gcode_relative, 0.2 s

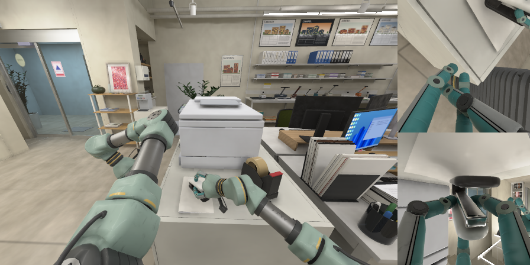R 405 414 78, 3 86 -51, -86 29 43, 23, tips 0 -21 146, 17 8 145, -17 8 145. L 231 576 82, 46 -41 -79, 48 -63 61, 26, tips 0 -34 130, 13 -13 155, -10 -5 154. Camera 89 73 512, 64 68 -37, 73 -68 0

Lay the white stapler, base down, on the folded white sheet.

T1 G91 G1 X-0.1 Y0.4 Z-8.5 A0.0 B0.0 C0.0 S7.7
T2 G91 G1 X0.0 Y0.0 Z0.0 A0.0 B0.0 C0.0 S26.8
